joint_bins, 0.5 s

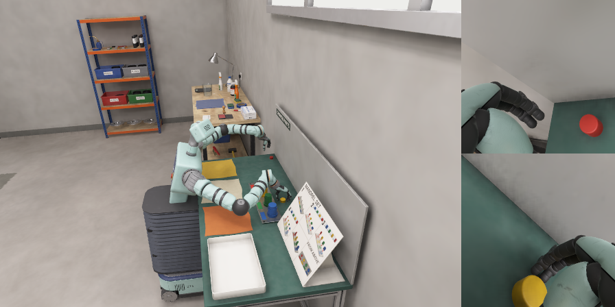R joints 73 58 -45 100 76 -99 91, 642 -220 15, 0 0 -100, 99 -15 0, 44, tips 13 11 104, 18 67 105, 4 67 105. L joints 94 70 -65 85 93 -110 117, 668 351 94, 0 0 -100, -70 -72 0, 48, tips 13 -9 105, 17 -70 105, 4 -70 105. Torso joints 124. Base. Camera 189 -1733 1131, 8 89 -45, 99 -12 -4

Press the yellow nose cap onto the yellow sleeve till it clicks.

128 128 128 128 128 128 128 90 128 132 128 128 121 128 128 123 128 128 128 128 128 128 128 128 151 128 128 128 128 128 128 128 128 128 128 128 128 128
